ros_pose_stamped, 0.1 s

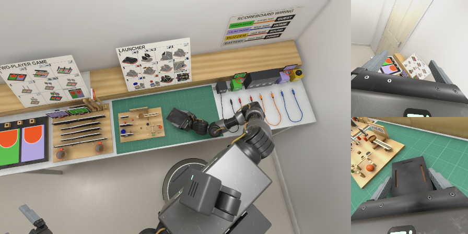R 459 -216 19, 79 20 -58, 24 -97 0, 95. L 421 527 634, 98 16 -7, 18 -92 35, 110. Base. Camera 177 57 1385, 21 -19 -96, -67 -74 0
right_pose: {position: {x: 0.4589, y: -0.2156, z: 0.0193}, orientation: {x: -0.881, y: -0.105, z: -0.457, w: 0.057}}
right_gripper: {position: 0.0953}
left_pose: {position: {x: 0.4209, y: 0.5268, z: 0.6339}, orientation: {x: 0.707, y: 0.189, z: 0.678, w: 0.066}}
left_gripper: {position: 0.1100}
base: {forward: 0.0000, left: 0.0000, turn_left: 0.000}

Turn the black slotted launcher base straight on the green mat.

right_pose: {position: {x: 0.4592, y: -0.2155, z: 0.0175}, orientation: {x: -0.881, y: -0.106, z: -0.457, w: 0.057}}
right_gripper: {position: 0.0854}
left_pose: {position: {x: 0.4210, y: 0.5263, z: 0.6341}, orientation: {x: 0.707, y: 0.188, z: 0.678, w: 0.066}}
base: {forward: 0.0001, left: 0.0000, turn_left: 0.000}
